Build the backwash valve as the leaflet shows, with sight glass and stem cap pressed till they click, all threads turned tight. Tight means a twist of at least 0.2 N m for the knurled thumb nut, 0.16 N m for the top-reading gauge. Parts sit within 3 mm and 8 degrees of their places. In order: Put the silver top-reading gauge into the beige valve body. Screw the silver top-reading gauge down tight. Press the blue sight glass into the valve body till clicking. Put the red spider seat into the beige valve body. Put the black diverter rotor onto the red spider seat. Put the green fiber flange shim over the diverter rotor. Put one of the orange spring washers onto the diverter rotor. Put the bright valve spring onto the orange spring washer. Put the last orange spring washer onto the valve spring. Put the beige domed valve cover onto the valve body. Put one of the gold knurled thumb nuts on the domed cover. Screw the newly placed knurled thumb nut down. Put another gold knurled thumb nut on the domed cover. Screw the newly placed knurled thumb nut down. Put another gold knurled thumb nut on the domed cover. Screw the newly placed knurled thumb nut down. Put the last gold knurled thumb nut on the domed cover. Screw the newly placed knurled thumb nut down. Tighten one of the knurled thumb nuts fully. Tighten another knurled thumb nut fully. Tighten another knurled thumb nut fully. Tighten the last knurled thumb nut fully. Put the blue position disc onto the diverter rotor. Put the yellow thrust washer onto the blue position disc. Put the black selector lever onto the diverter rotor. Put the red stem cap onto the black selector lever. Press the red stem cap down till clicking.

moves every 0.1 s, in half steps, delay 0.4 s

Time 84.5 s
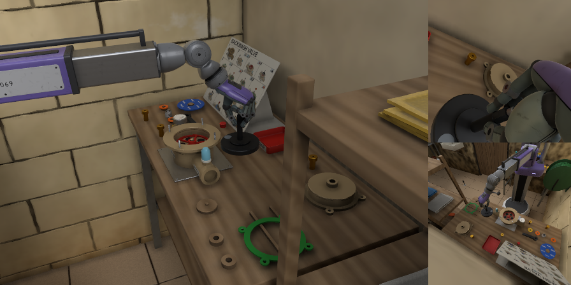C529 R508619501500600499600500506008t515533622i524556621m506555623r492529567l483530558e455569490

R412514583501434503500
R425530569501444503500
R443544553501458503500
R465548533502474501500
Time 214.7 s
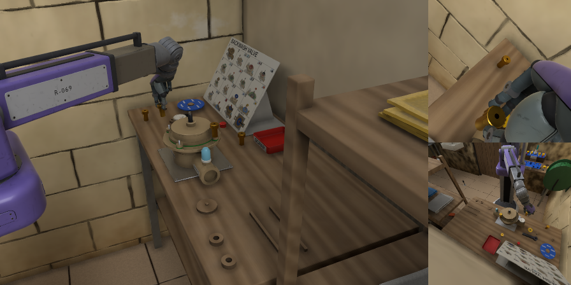C529 R449634560506600493439509578019t515529622i524564623m505562623r492528565l483531557e451580524

R518484447498410499500
R515488452498420499500
R513496462497438501500
R507504475497460501500
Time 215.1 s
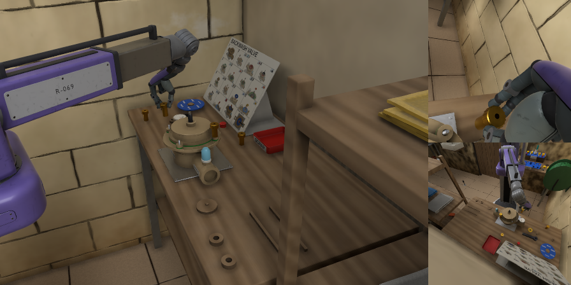C529 R453629550509600499403509523019t515529622i524564623m505562623r492529564l483531556e460576527

R504506486497480501500
hold
hold
hold
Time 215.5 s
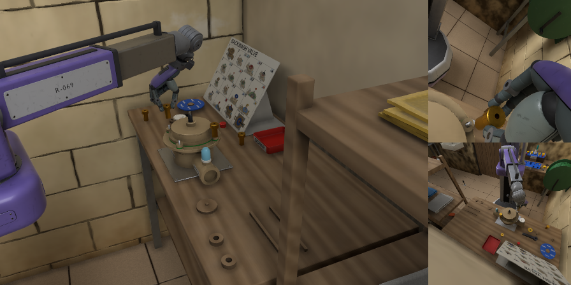C529 R455628542508600503403509479019t515529622i524564623m505562623r492529564l483531556e462575530

R499510497497500501500
R498522499496500505500
R500528500
R501524498
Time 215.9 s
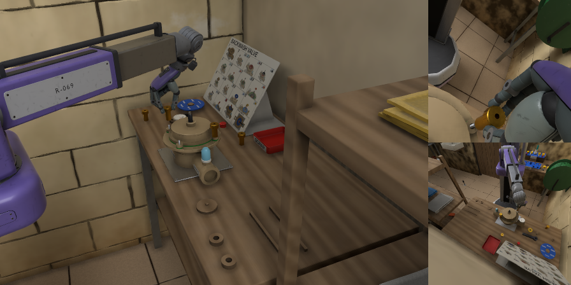C529 R456629542508600502403508476019t515529622i524564623m505562623r492529564l483531556e462576531

R500520496
R499516497
R499510497
hold
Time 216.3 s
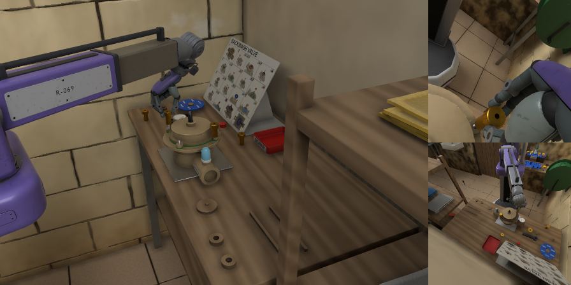C529 R455634542506600500403506476019t515529622i524564623m505562623r492529564l483531556e463581532

hold
R501498498500546500500
R501500498501592498500
R502500496501616498500
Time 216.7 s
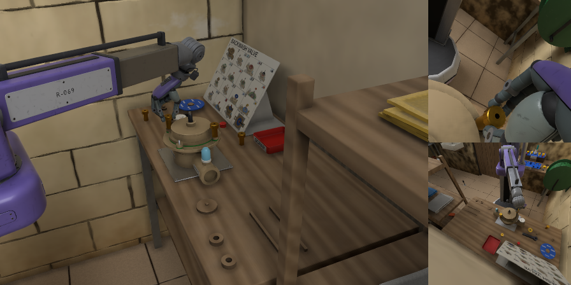C529 R455637542506600500403506476019t515529622i524563623m505562623r492529564l483531556e463583532

R502498496501618498500t505517494i497488497
R502498496502618501500
R500498496503618499500
R500498496501618498500
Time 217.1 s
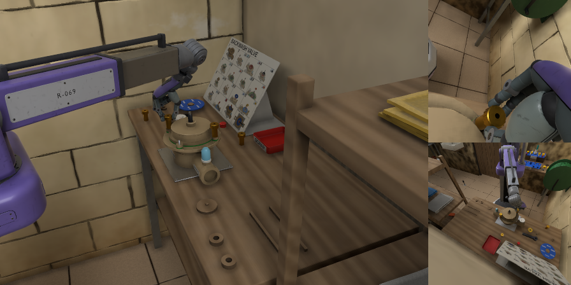C529 R455637542506600497404507526018t513529622i524563623m505562623r492529564l483531556e464583521

R500500496501618498500
R500500496501620498500
R500498496501620498500
R498500495499620497500
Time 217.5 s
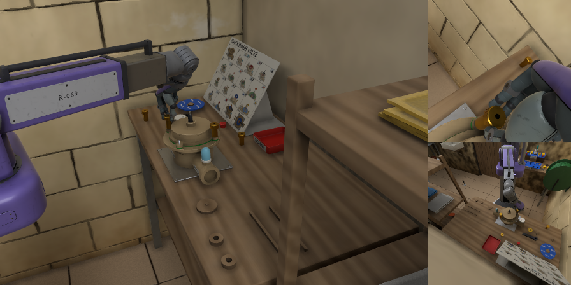C529 R456637542502600493453507588019t513529622i523563623m505562623r492529564l483531556e454583504

R498500495499618497500
R498500495499618497500
R497500497501618498500
R497500497500620500500
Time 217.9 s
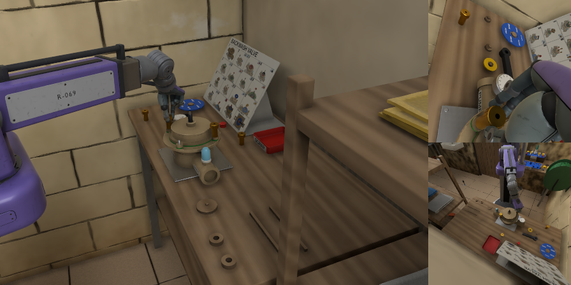C529 R456637542496600493534508594018t513529621i523564623m505562623r492529564l483531556e437582498

R497498497498618499500
R497498497498618499500
R497500497498618499500t505516495
R496500498497618501500
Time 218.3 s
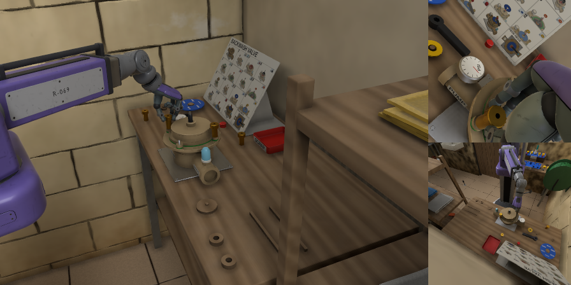C529 R456637542492600498592508539019t514530621i523564623m505562623r492529564l483531556e424582506

R498498499497620501500
R498498499499620502500
R498500499499618502500
R498500499499618502500
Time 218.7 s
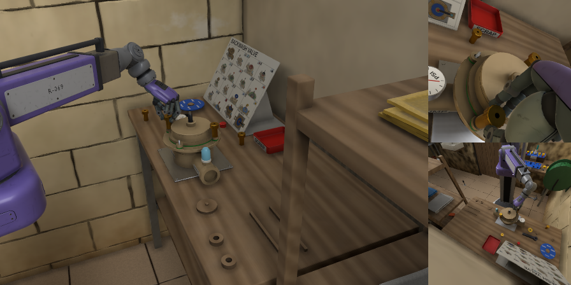C529 R456637541493600504591509459019t515530622i524564623m505562623r492529564l483531556e422582524

R498498499499610502500
R500498500499572502500
R501498498499530502500
hold
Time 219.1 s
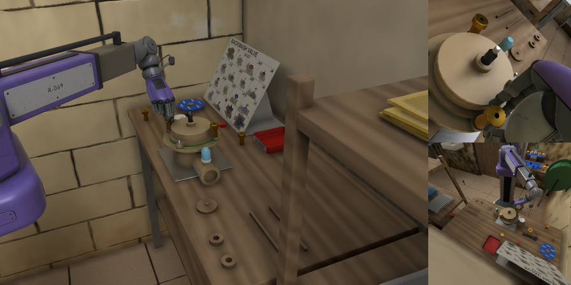C529 R455637541498600509531509405019t515529622i523564623m505561622r492529564l483531556e433582539

hold
hold
hold
R501500498t501509498i499493499m501497499
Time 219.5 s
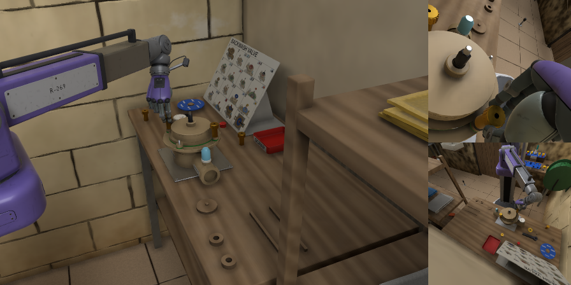C529 R455637542501600509500509400019t515529622i523564623m505561622r492529564l483531556e440583543

Rt500501500i500501500m500501500r500499500
Rt500499500r500499500
R501500498502490501500i500501500r500500499
R503500499502452501500t500499500i500501500m500501500r500501500
R503500499500410500500i500501500
R501498498500386500500t500496500i500505500m500505500l500500501
R501498498501378498500t500496500i500505500m501509500r499500505l500500502
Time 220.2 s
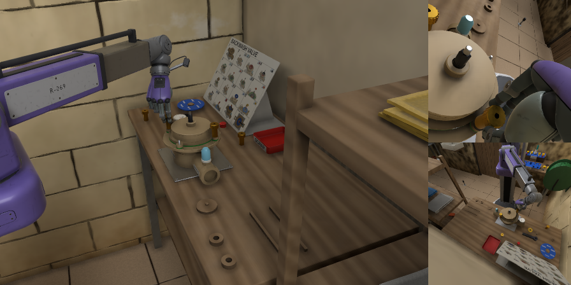C529 R455637542500600509502509400022t515527622i524566623m505563623r492528564l483531556e439583542

R501498498501376498500m501509500r499499506l500500505
R501498498501376498500t500499500m501504500r499501509l500500510
R501496498503376499500r500502508l499501511
R501498498503378499500
